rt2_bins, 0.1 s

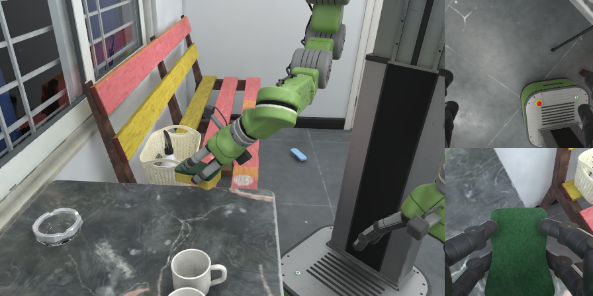R 533 -180 830, 27 -65 -71, -92 -38 0, 40, tips 18 -28 146, 18 28 146, -18 28 147, -18 -28 147. L 501 288 853, 10 -12 -99, -13 -99 11, 126, tips 18 74 147, 18 -74 147, -18 -74 147, -18 74 147. Camera 944 390 1257, -57 -67 -47, -76 65 0

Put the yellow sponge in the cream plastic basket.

0 124 109 128 127 127 115 174 128 128 128 128 128 128 128 128 128 128 128 128 128 128 128 128 128 128 0 128 128 128 128 128 128 128 128 128 128 128 128
